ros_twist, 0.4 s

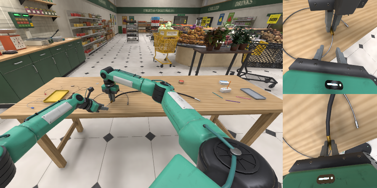R 750 -357 47, 0 -1 -100, -86 -51 0, 11. L 733 -280 30, 9 -75 -66, -99 -12 0, 42. Camera 122 -63 526, 61 -57 -54, -68 -73 0

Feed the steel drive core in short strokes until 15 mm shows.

right_twist: {linear: {x: 0.000, y: 0.001, z: 0.000}, angular: {x: 0.00, y: 0.00, z: 0.00}}
right_gripper: {position: 0.000}
left_twist: {linear: {x: 0.011, y: 0.028, z: -0.011}, angular: {x: -0.05, y: -0.01, z: -0.02}}
left_gripper: {position: 0.042}
